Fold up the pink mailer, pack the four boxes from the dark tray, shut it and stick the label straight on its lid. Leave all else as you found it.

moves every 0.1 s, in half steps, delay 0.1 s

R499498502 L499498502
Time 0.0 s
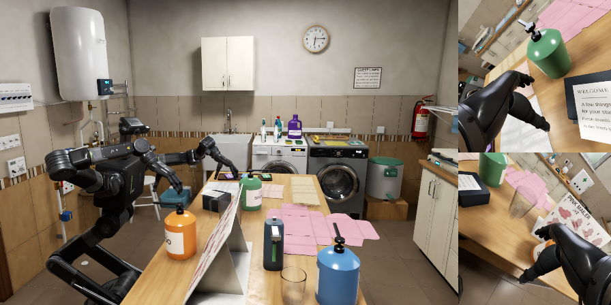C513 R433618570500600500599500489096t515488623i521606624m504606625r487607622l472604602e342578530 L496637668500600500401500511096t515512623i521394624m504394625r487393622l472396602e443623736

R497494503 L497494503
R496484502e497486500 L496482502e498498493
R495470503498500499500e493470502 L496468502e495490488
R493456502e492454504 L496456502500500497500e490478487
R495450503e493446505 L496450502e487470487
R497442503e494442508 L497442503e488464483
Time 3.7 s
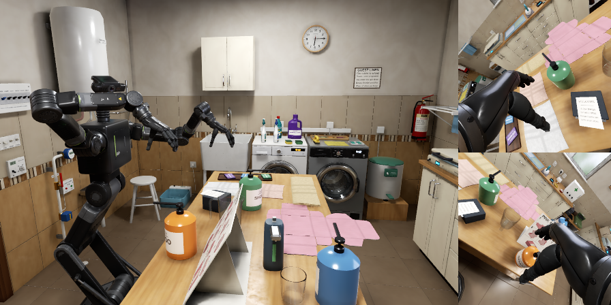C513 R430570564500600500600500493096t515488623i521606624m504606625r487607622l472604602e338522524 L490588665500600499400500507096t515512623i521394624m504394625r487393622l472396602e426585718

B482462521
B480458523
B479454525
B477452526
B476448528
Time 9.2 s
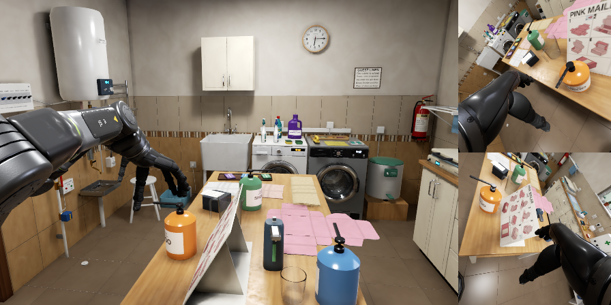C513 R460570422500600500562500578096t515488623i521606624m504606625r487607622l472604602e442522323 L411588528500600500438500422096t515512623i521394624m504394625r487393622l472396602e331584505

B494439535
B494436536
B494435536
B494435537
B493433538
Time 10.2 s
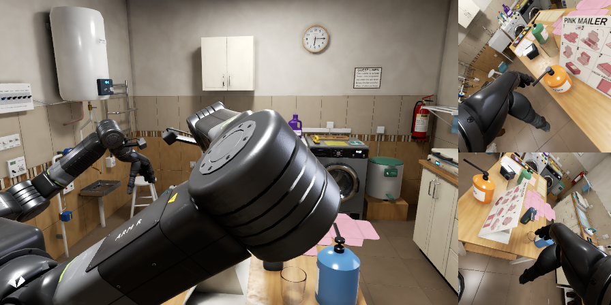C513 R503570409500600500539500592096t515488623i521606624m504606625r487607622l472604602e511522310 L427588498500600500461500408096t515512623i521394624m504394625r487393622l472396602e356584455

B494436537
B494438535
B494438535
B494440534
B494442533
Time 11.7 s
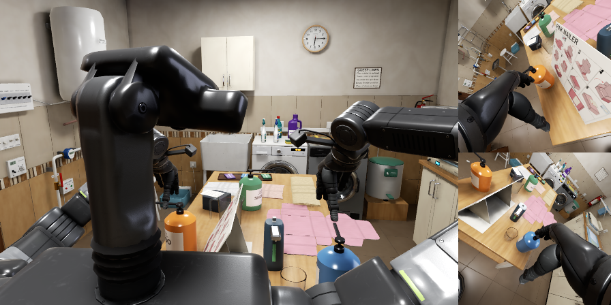C513 R556570411500600500507500600096t515488623i521606624m504606625r487607622l472604602e598522320 L456588470500600500493500400096t515512623i521394624m504394625r487393622l472396602e404585405

B497477513
B498480511
B498484509
B499488507
B499493504
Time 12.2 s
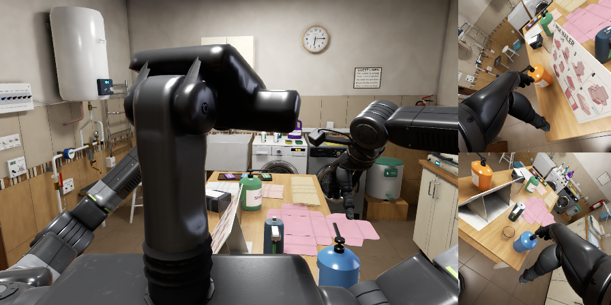C513 R565570413500600500501500600096t515488623i521606624m504606625r487607622l472604602e610522324 L461588467500600500499500400096t515512623i521394624m504394625r487393622l472396602e411585400

B499497502
B499498501
B500495502
B499491505
B498487507
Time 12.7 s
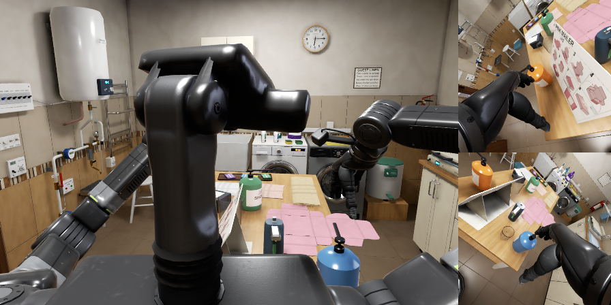C513 R566570413501600500500500600096t515488623i521606624m504606625r487607622l472604602e613522324 L462588466500600500500500400096t515512623i521394624m504394625r487393622l472396602e413585399

B498483509
B498479511
B497475514
B497472516
B497468518
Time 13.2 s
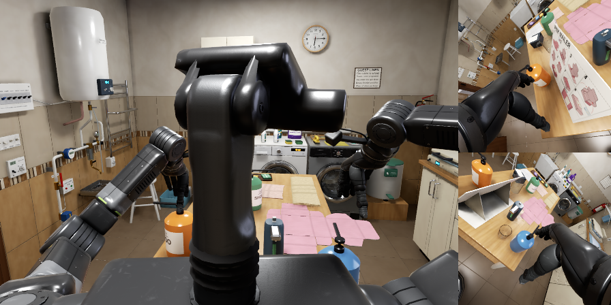C513 R572570415500600500497500600096t515488623i521606624m504606625r487607622l472604602e622522328 L467588464500600500503500400096t515512623i521394624m504394625r487393622l472396602e420584395

B496465519
B495461521
B495458523
B496454525
B495452527
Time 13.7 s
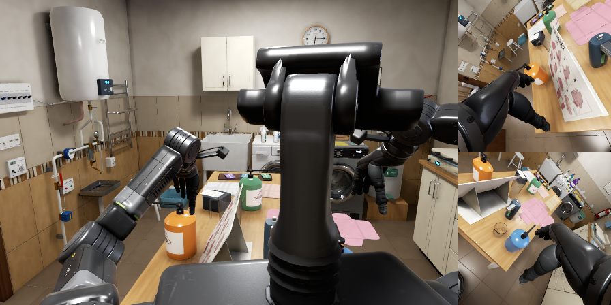C513 R584570419500600500489500599096t515488623i521606624m504606625r487607622l472604602e640522336 L475588460500600500511500401096t515512623i521394624m504394625r487393622l472396602e434584387

B495449528
B495447529
B495444531
B494443532
B494439533
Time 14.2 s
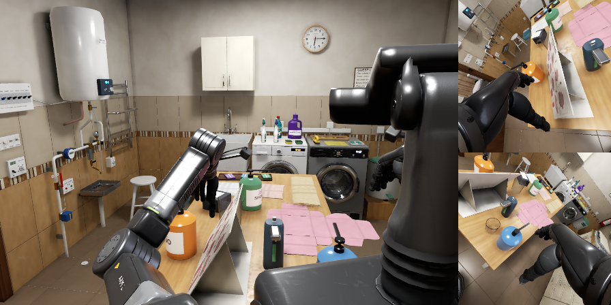C513 R601570426500600500479500598096t515488623i521606624m504606625r487607622l472604602e665522349 L488588455500600500521500402096t515512623i521394624m504394625r487393622l472396602e455584379

B494438533
B494437535
B494437535
B494434537
B494434536
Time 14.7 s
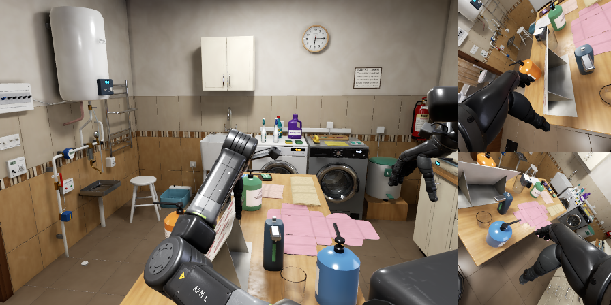C513 R620570437500600500466500594096t515488623i521606624m504606625r487607622l472604602e693522369 L504588451500600500533500406096t515512623i521394624m504394625r487393622l472396602e481584371

B493433537
B493433537
B494434536
B494433536
B494433537
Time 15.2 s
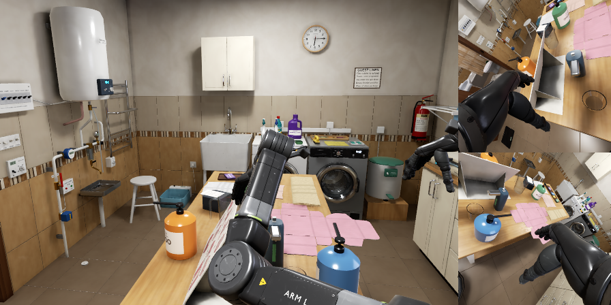C513 R637570449500600500455500589096t515488623i521606624m504606625r487607622l472604602e720522393 L520588449500600500545500411096t515512623i521394624m504394625r487393622l472396602e509584367

B494435536
B494436535
B494438534
B494438534
B494440533
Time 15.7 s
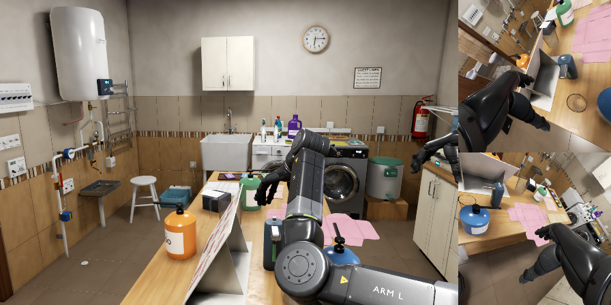C513 R654570467500600500442500582096t515488623i521606624m504606625r487607622l472604602e743522421 L539588450500600500558500418096t515512623i521394624m504394625r487393622l472396602e538585366

B494442532
B494445531
B494446530
B495449528
B495452526
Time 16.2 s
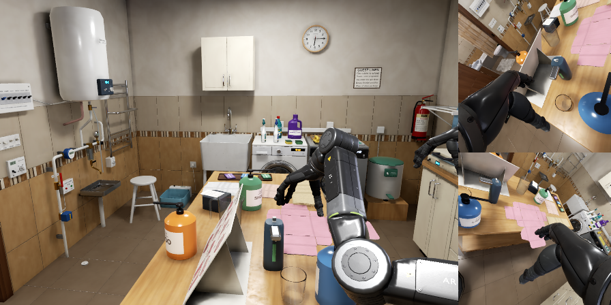C513 R666570483500600500433500574096t515488623i521606624m504606625r487607622l472604602e760522448 L554588452500600500567500426096t515512623i521394624m504394625r487393622l472396602e562585369

B495454525
B496457523
B496461521
B496465519
B496468518
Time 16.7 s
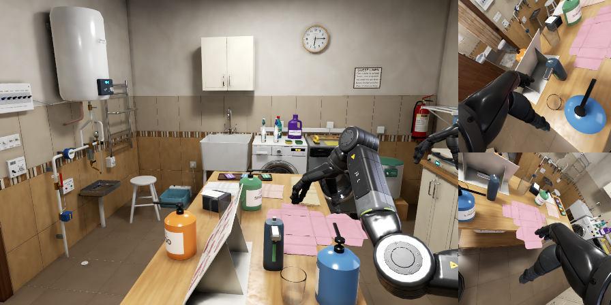C513 R675570496500600500427500568096t515488623i521606624m504606625r487607622l472604602e771522470 L565588456500600500573500432096t515512623i521394624m504394625r487393622l472396602e581585373

B497471516
B497476514
B498480511
B498483509
B499487507
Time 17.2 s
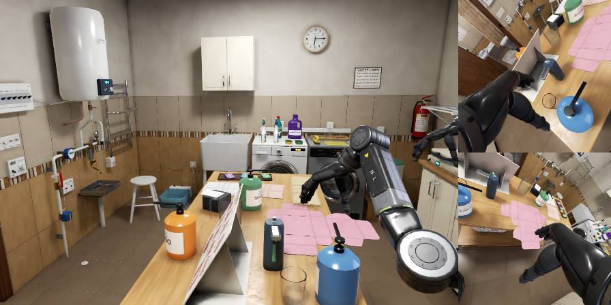C513 R679570505500600500423500564096t515488623i521606624m504606625r487607622l472604602e776522483 L572588458500600500577500436096t515512623i521394624m504394625r487393622l472396602e593585377

B499491505
B499495503
B500497502
B502495503
B504489506
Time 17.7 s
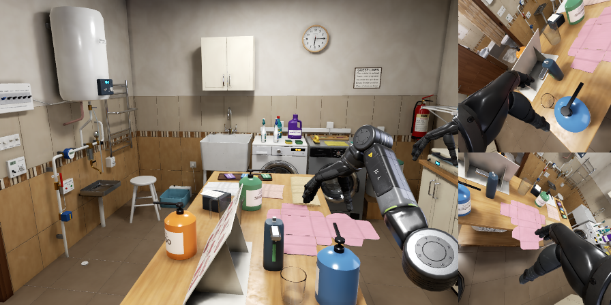C513 R680570507500600500422500562096t515488623i521606624m504606625r487607622l472604602e778522488 L574588459500600500578500437096t515512623i521394624m504394625r487393622l472396602e596585378

B507482509
B509476512
B512470516
B514465520
B516460523
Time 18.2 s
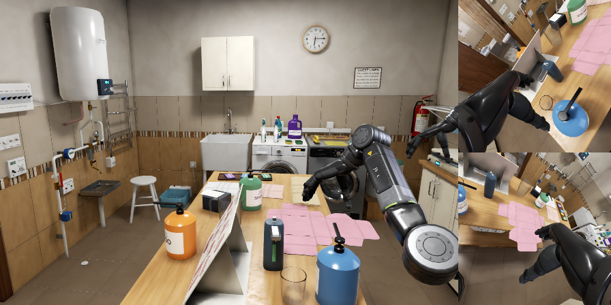C513 R678570516500600500420500559096t515488623i521606624m504606625r487607622l472604602e778522501 L574588463500600500580500440096t515512623i521394624m504394625r487393622l472396602e600584384

B517455525
B519451526
B521448528
B522445530
B524441533
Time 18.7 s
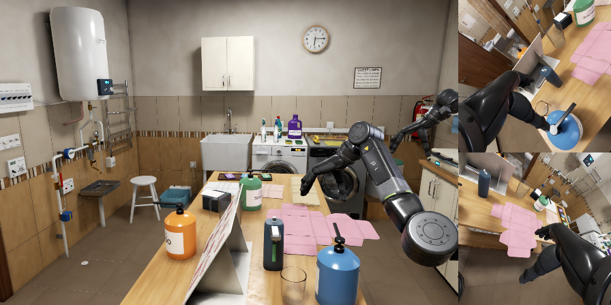C513 R674570538500600500414500552096t515488623i521606624m504606625r487607622l472604602e774522532 L575588476500600500586500448096t515512623i521394624m504394625r487393622l472396602e608584400

B525439534
B526437535
B526436535
B525437535
B525438534
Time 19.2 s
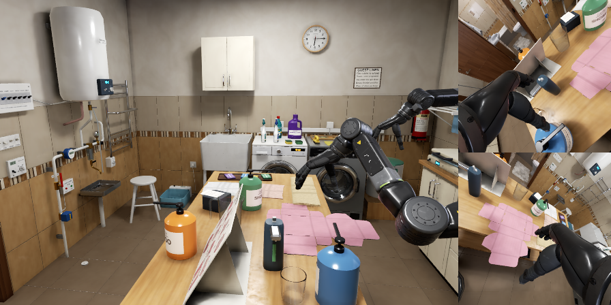C513 R664570567500600500408500540096t515488623i521606624m504606625r487607622l472604602e764522574 L574588493500600500591500460096t515512623i521394624m504394625r487393622l472396602e616584421

B525438534
B525439534
B523443532
B522445530
B520449528
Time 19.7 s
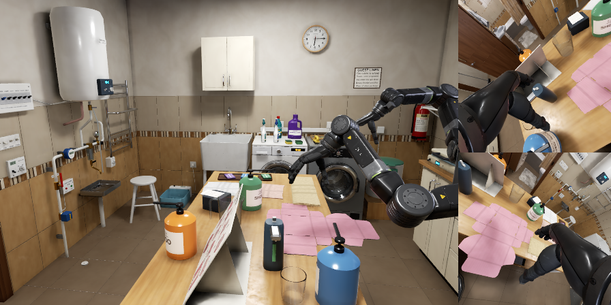C513 R651570595500600500404500528096t515488623i521606624m504606625r487607622l472604602e749522613 L571588510500600500596500471096t515512623i521394624m504394625r487393622l472396602e622585443

B519453526
B517458523
B515462521
B512467518
B510473514
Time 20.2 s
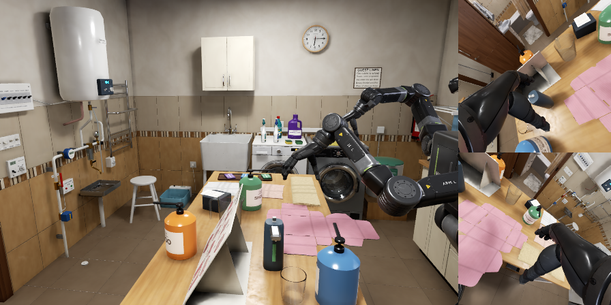C513 R639570613500600500402500519096t515488623i521606624m504606625r487607622l472604602e735522641 L568588521500600500598500481096t515512623i521394624m504394625r487393622l472396602e625585460

B508479511
B506485508
B503492505
hold
hold
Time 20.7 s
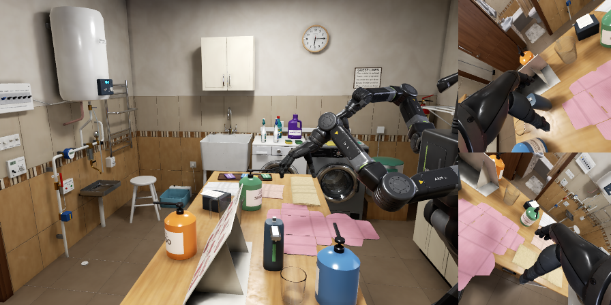C513 R634570621500600500401500516096t515488623i521606624m504606625r487607622l472604602e729522653 L566588527500600500599500484096t515512623i521394624m504394625r487393622l472396602e625585467

hold
hold
hold
hold
hold
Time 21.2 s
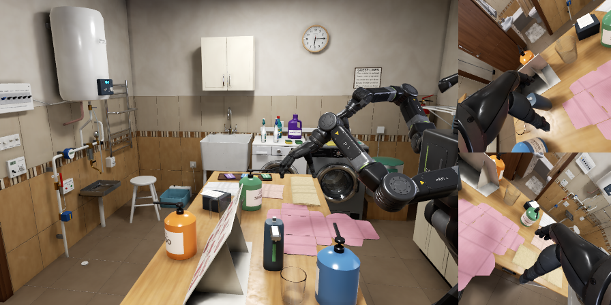C513 R634570621500600500401500516096t515488623i521606624m504606625r487607622l472604602e729522653 L566588526500600500599500484096t515512623i521394624m504394625r487393622l472396602e625584467

hold
hold
B501498500
B507490500
B515478501
